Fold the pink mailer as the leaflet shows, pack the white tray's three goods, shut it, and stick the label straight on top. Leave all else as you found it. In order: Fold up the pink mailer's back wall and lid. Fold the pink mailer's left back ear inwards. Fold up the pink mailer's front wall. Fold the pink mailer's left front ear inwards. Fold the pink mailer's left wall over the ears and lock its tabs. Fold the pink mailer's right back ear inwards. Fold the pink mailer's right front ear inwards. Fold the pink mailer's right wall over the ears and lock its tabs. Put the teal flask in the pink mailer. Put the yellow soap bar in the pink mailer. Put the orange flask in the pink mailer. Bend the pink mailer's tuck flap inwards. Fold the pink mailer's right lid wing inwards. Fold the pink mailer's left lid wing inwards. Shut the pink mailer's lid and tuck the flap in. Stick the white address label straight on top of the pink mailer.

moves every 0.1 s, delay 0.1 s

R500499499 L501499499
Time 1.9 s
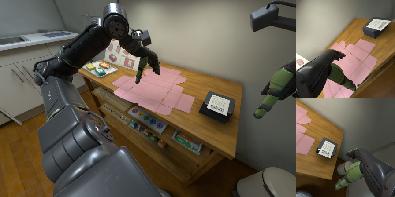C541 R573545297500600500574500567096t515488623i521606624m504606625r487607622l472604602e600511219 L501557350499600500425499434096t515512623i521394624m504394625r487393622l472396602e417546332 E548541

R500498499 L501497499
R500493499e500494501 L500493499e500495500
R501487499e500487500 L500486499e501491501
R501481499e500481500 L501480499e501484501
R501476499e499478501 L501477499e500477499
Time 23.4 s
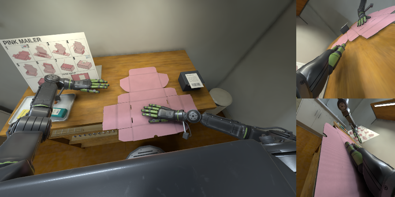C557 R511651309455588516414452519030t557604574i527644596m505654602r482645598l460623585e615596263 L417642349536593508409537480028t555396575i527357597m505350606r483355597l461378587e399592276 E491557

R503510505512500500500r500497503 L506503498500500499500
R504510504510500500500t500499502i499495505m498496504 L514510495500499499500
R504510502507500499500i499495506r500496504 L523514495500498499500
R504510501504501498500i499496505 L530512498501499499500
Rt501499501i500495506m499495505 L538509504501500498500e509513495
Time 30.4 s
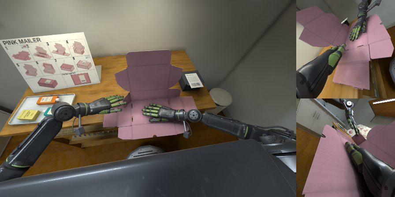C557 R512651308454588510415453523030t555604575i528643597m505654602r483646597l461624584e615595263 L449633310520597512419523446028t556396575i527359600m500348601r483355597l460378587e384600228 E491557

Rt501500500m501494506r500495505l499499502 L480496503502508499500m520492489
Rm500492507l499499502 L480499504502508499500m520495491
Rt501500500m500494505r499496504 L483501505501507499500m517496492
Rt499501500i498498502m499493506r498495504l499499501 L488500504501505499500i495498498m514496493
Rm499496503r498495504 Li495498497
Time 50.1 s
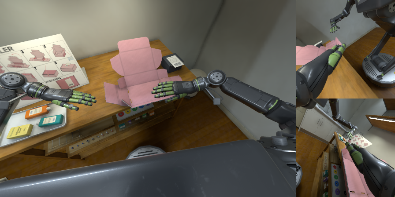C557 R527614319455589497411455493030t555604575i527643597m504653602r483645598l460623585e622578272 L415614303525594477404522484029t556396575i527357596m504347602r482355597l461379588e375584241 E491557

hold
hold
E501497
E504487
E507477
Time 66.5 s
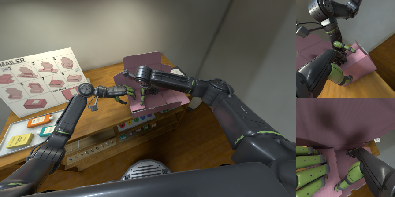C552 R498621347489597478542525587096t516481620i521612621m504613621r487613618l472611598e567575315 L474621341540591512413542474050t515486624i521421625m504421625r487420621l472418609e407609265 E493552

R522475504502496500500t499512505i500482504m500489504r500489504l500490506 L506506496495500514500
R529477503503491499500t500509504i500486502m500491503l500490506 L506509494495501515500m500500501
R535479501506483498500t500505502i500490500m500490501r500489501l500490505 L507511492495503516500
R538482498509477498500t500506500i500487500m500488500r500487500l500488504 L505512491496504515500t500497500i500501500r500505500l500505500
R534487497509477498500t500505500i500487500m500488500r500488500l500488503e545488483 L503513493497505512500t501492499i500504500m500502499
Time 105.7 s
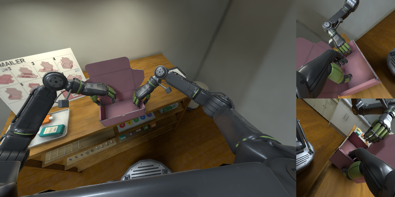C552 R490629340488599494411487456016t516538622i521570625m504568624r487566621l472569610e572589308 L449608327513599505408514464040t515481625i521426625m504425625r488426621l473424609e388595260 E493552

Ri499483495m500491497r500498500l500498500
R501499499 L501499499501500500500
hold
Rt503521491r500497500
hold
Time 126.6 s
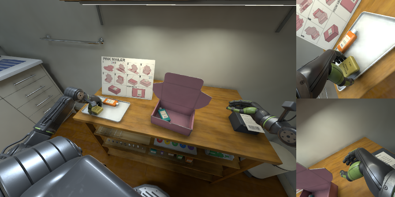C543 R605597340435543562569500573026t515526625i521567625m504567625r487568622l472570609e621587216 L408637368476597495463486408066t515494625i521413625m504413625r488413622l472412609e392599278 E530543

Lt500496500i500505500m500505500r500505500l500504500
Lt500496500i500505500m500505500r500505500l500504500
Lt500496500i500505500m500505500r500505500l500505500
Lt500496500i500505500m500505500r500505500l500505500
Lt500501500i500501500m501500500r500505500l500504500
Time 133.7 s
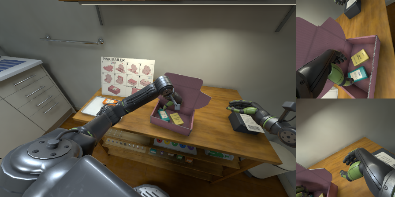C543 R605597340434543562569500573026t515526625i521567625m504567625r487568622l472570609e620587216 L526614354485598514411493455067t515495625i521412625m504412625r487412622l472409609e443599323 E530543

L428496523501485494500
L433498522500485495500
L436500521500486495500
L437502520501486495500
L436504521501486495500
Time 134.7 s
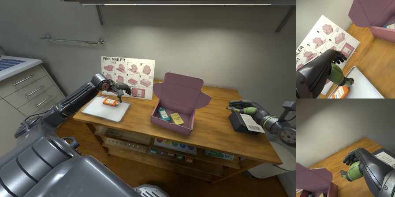C543 R605597340434543562569500573026t515526625i521567625m504567625r487568622l472570609e621587216 L456617378500599512448510415067t515495625i521412625m504412625r487412622l472409609e394589296 E530543

L449507516500488496500
L456506514500490497500
L464506511501492497500
L473505507501494498500
L486502503
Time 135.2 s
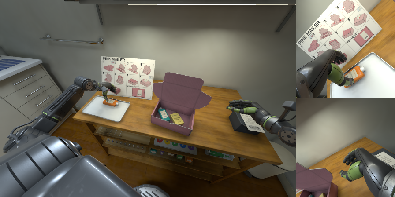C543 R605597340434543562569500573026t515526625i521567625m504567625r487568622l472570609e621587216 L433620386504599513464514408067t515495625i521412625m504412625r487412622l472409609e393592290 E530543

hold
L500498499
L501499499500499500500
hold
hold
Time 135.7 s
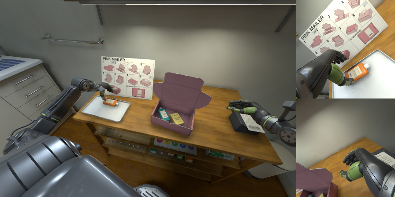C543 R605597340434543562569500573026t515526625i521567625m504567625r487568622l472570609e621587216 L430621387505599513468514406067t515495625i521412625m504412625r487412622l472410609e393593290 E530543

L500498498
hold
L502502497500499500500
L505507495500496500500
L505517495500495500500
L503528496
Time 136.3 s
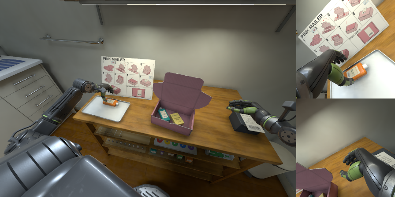C543 R605597340434543562569500573026t515526625i521567625m504567625r487568622l472570609e621587216 L431625386504599513472514405067t515495625i521412625m504412625r487412622l472409609e394595288 E530543

L501530498
L500523499
L500513499
L500507498
L500502499t500497500i500505500m500505500r500505500l500505500
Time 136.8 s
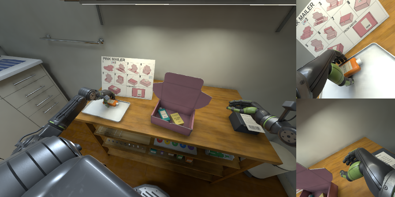C543 R605597340435543562569500573026t515526625i521567625m504567625r487568622l472570609e621587216 L431637385504599513473514405067t515495625i521412625m504412625r487412622l472410609e396600286 E530543

hold
L501499499t500497500i500505500m500505500r500505500l500504500
Lt500497500i500505500m500505500r500505500l500505500
Lt500497500i500505500m500505500r500505500l500506500
L500498499t500497500i500505500m500505500r500505500l500505500
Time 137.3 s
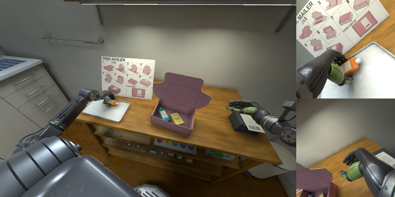C543 R605597340435543562569500573026t515526625i521567625m504567625r487568622l472570609e621587216 L431637385504599513473514405056t515491625i521419625m504419625r487419622l473418609e396600286 E530543

Lt500496500i500505500m500505500r500505500l500505500
Lt500496500i500505500m500505500r500505500l500505500
Lt500501500i500505500m500505500r500505500l500505500
Lt500497500i500501500m500501500r500505500
Lt500490499i500503499r500503500l500502500
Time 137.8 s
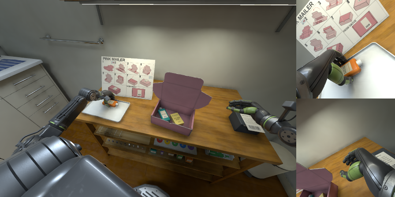C543 R605597340434543562569500573026t515526625i521567625m504567625r487568622l472570609e621587216 L431637386504599513473514405049t515490625i521426626m504426626r487427622l472426609e396600286 E530543

Lt501483498i500504499m500501499r500501500
Lt500483498i500506499m500503499
Lt500483498i500509499m500506499r501502499l500503500
hold
hold
L500490499t499484498
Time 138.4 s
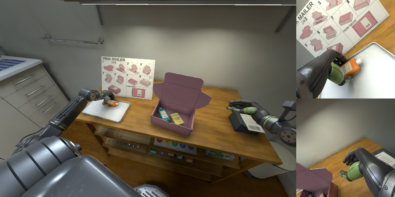C543 R605597340435543562569500573026t515526625i521567625m504567625r487568622l472570609e621587216 L431637386504599513473514405047t516487625i521425625m504425626r488426622l472429609e396600286 E530543

L500474499
L501463499
L502464498
L509471496
L520478492
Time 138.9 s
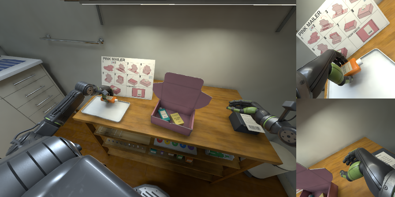C543 R605597340434543562569500573026t515526625i521567625m504567625r487568622l472570609e621587216 L431625385504599513473514405047t515487625i521426626m504425626r488426621l472430609e394595288 E530543

L533484488500501501500
L546487484500502500500
L557488480500502500500
L566489478500503500500
L571490476500503500500
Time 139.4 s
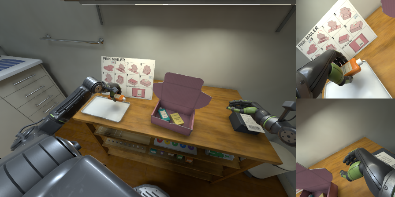C543 R605597340435543562569500573026t515526625i521567625m504567625r487568622l472570609e621587216 L451617379504599513471514405047t515487625i521426626m504425626r488426621l472430609e396594294 E530543

L574492475500503500500
L573493476500503500500
L573494476500503500500
L567496478500503500500
L560497479500503499500
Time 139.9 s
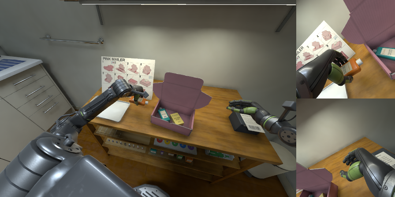C543 R605597340435543562569500573026t515526625i521567625m504567625r487568622l472570609e621587216 L494613365504599513465514407047t515487625i521426626m504425626r488426621l472430609e422603312 E530543

L556499481500503499500
L557501481500503500500
L556503481500502500500
L554503482500502500500
L546503485500502500500
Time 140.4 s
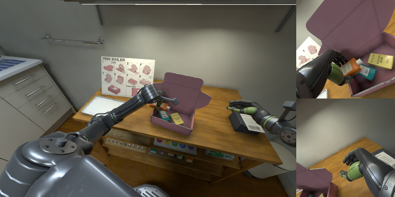C543 R605597340434543562569500573026t515526625i521567625m504567625r487568622l472570609e621587216 L524614355505599513462514409047t515487625i521426626m504425626r488426621l472430609e450609316 E530543

L536503487
L522502491
L509500496
hold
Lr499501500
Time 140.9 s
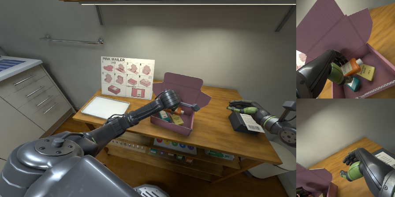C543 R605597340434543562569500573026t515526625i521567625m504567625r487568622l472570609e620587216 L538615351505599512460514409047t515487625i521426626m504425626r488426621l472430609e460609316 E530543

hold
hold
L499509500
L499520500
L499526499
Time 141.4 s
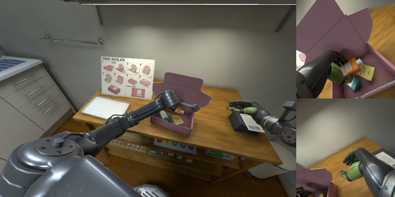C543 R605597340434543562569500573026t515526625i521567625m504567625r487568622l472570609e620587216 L538617351506599512460514409047t515487624i521426626m504425626r487426622l472430609e459610315 E530543

L499525499
L499519500
L499513500
L499508500
L499506499t500488499i500506499m501504499
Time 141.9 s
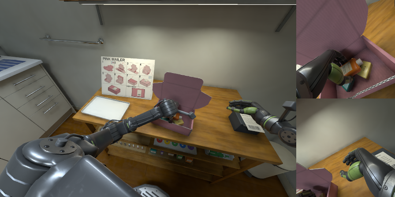C543 R605597340434543562569500573026t515526625i521567625m504567625r487568622l472570609e621587216 L538629351505599512460513409047t515487624i521426626m504425626r487426622l472430609e456614311 E530543

Lt500496500i500502500m500501500r500501500
Lt500501500i500499500m500499500r500499500l500499500
Lt500503500i500497500m500497500r500496500l500496500
Lt500505500i500495500m500495500r500494500l500494500
Lt500505500i500492500m500492500r500492500l500489500
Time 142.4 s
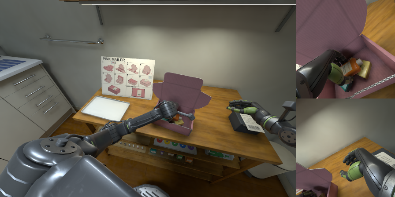C543 R605597340434543562569500573026t515526625i521567625m504567625r487568622l472570609e620587216 L538631351506599513460514409052t515490625i521423626m504423626r487423622l472427609e455615311 E530543

Lt500500499i500495500m500495500
Lt500497500
Lr501499500l500496500
Lm500500499
L499497500
L499485500e502493507
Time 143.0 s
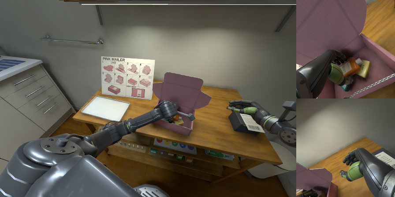C543 R605597340434543562569500573026t515526625i521567625m504567625r487568622l472570609e620587216 L538631351505599512460514409058t515490625i521417626m504417626r488417622l472415609e455615310 E530543

L499471500t500494500i500505500m500506500r500506500l500506500
L497459500501500500500t500488500i500512500m500512501r500512500l500512500
L494451500501501500500t500489500i500512500m500512501r500512500l500511500
L486443502501503500500t500490500i500506500m500507500r500505500l500505500
R498498500 L480437504502505500500t500497500i500505500m500505500r500505500l500505500
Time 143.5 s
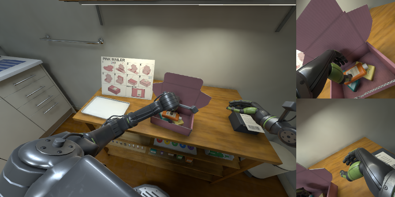C543 R605597340434543562569500573026t515526625i521567625m504567625r487568622l472570609e620587216 L537612351506599513459515410035t515479625i521429626m504429626r488428622l472426609e459607318 E530543

R494498502 L485433504502505500500t500496500
R490498505500499500500 L496433503502504500500t500497499i500504499m500503499
R487499508500497501500 L508432506502504500500t500499499m500501499e528456524
R486499509500496500500 L516437511501504500500t500499500i500501500
R484499510500496500500 L521449515501503500500i500499500
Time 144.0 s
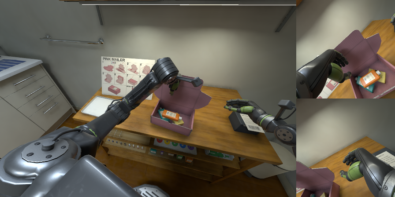C543 R601597342433542561567500574026t515526625i521567625m504567625r487568622l472570609e620588219 L534581354507598517452518414025t515474624i521433625m504433625r488432622l472430609e466592328 E530543

R483499509500497500500 L522465518502503500500
R486499507500497500500 L522478522502503500500
R489498506 L520486523
R493498503500499500500 L512494514501501499500
L504498504
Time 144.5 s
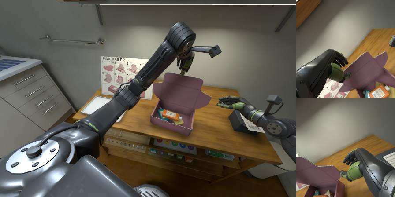C543 R594597347429542557563500578026t515526625i521567625m504567625r487568622l472570609e618589225 L547563365507598518447519417026t515473625i521432625m504433625r488432622l472430609e479574332 E530543

L499499500
R499498499
hold
hold
hold
R498498500
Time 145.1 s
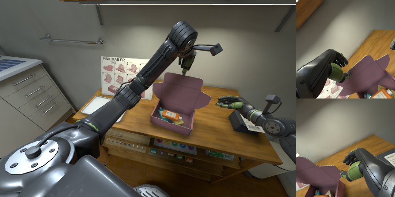C543 R594597347429542557563500578026t515526625i521567625m504567625r487568622l472570609e618588225 L547563366508598518447520417026t515473625i521432625m504433625r488432622l472430609e478575332 E530543

R498498500
hold
hold
L500504496
L501511494501501500500t500495500i500504500m500504500r500506500l500505500
L501518495
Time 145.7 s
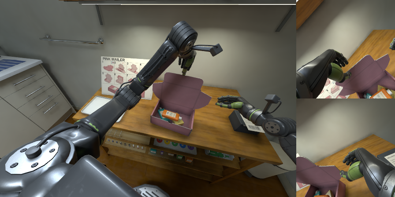C543 R593597347429542557563500578026t515526625i521567625m504567625r487568622l472570609e618588225 L547564365508598519447520418025t515473625i521433625m504433625r488432622l472431609e478577331 E530543

L499522498t500495500m500504500r500506500l500506500
L499524500t499495500i500504500m500504500r500506500l500506500
L499525501t499496500m500504501r500506500l500506500
L499526501t500495500i500502501m500503501r500506500l500506500
R500501503500500500500 L499527503t500495500i500501501m500497501r500506500l500506500
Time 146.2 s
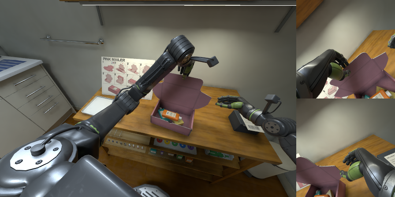C543 R594596348429542557563500578026t515526625i521567625m504567625r487568622l472570609e618589226 L548569365511597522447525419011t515466625i521439624m504439624r488442622l472440609e476582332 E530543

Lt500495500i500500502r500505500l500506500
Lt500495500
Lt500499500i500495502m500500501r500495499l500497500
L498523502497499503500t501491497i500499501m500504500r500495500l501495500
L497508497504499499500i500502499
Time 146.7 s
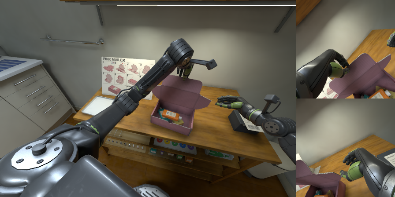C543 R594597348429542557563500578026t515526625i521567625m504567625r487568622l472570609e617589226 L548575365508598520447521418007t515460625i521439625m504437625r488445622l472444610e475585330 E530543

L495500489511500495500t501491497i500504499m500504499r500501500
L493500484518501493500i500504498r500502499l500502499
L492503484523500491500t501492497i500505498m500502499r500503499
L493505485524500490500t501490496m500502499
L494506487524500490500t501489496i500506499e469524488
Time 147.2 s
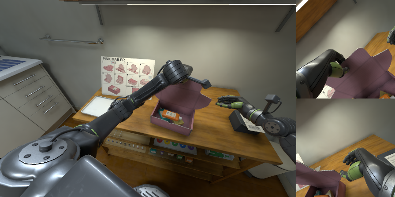C543 R593596347429542557563500578026t515526625i521567625m504567625r487568622l472570609e618589225 L546577361518589543450546426000t516456623i521440625m504441625r488444622l472441609e466594327 E530543

L495508488525500489500t501488495
L496511489526501489500i500507498m500502499l501503499
L497514491528501488500t501487494i500508497m500503499r500503499
L498517495528500488500t501486494e473524475
L500521499528500489500t501485494i499509497e479520477
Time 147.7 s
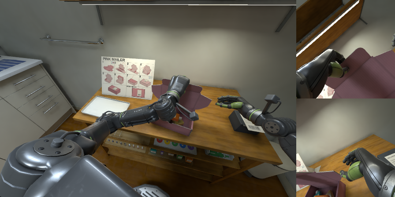C543 R594597348429542557563500578026t515526625i521567625m504567625r487568622l472570609e618589225 L544579356535549580466586462000t515455623i521440625m504442624r487444622l472441609e448610315 E530543

R500500500 L502525502526500490500t502484494i499510497r501504498e486516480
L503525504519500492500t502484493i499511496m501504498l502503499e494511487
L503521506512501495500i500513496m501506498r501505498
L504516506507500497500t502484492i500514495m500506497l500500501
L504513506504500498500t502487494i500511496m500505498r500503499l499499500
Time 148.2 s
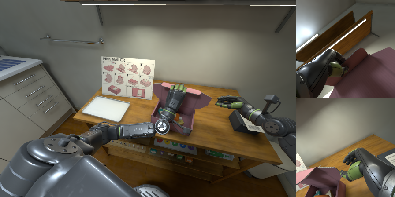C543 R594597348429542557563500578026t515526625i521567625m504567625r487568622l472570609e618589226 L544587357540511591480598497000t515453623i521439625m504441625r487444621l474444608e444614310 E530543

L503510504500500497500t500495498i500503499m500501499r500501500
L502507502496499494500t500501500i500498500m500498500r500498500l500499499
L502508501495498492500t500501499i499497500m500497500r500496500l500498500
L502509501494498492500i500499500m500499500r500499500l501499500
L502509501495499494500t500502500i500499500m500499500r500499500l500498500
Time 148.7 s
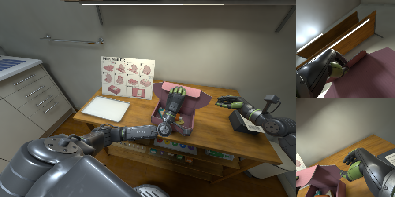C543 R594597348429542557563500578026t515526625i521567625m504567625r487568622l472570609e618589225 L545590358540508591489599496002t515454623i520436625m504438625r487441622l473442608e447616308 E530543

L501508501496499496500t500511501i500496500m501497500r501497499l500494500
L501509502497499498500t500512502i500495500m501497500r501497499l499494501
L501509503497500500500t500511502i501496500m501498500r501498499l500495501
L501509504
L501509504498500501500t500503500m500502499r501502499l500499500
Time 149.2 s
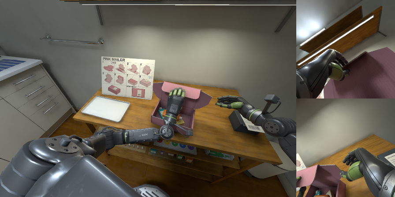C543 R594597348429542557563500578026t515526625i521567625m504567625r487568622l472570609e618589225 L546594358539511591496599490021t515466624i520430625m504431626r487433622l473435609e449618306 E530543

L501508504498499501500t500502500i500501500r500504499
L501507503498499501500t500505500i500498500m500500499r500500499l500496500
L500502501t500505500i500497499m500501498r500499499
L498497498
L495493494m500503499
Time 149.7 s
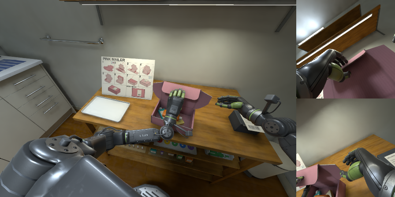C543 R594597348429542557563500578026t515526625i521567625m504567625r487568622l472570609e618589225 L546596358539513591495599488030t515472624i521427625m504427626r488432621l473432609e449619305 E530543

L491492491497500501500i500501500m500503499
L479491489490499504500i500504500m500503499r500502500
L467491488482498508500i500507501m500503500
L460492493475499510500m500503500e470498492
L458493501471501511500e473491502
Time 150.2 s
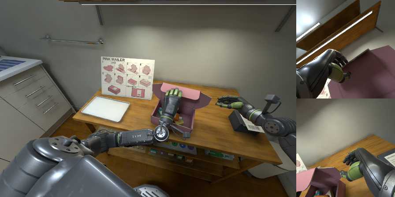C543 R593597347429542557563500578026t515526625i521567625m504567625r487568622l472570609e617589225 L537593353537528588489596474029t515474624i521429625m504429624r488432621l473431609e441619302 E530543

L460495506470502512500i500504499m500501500r500500501e475481516
L465498509470503512500m500499500e478473525
L468500511471503511500i499503499
L468501512469504510500m500500501e487477518
L468502513467505509500m500502501e493483514
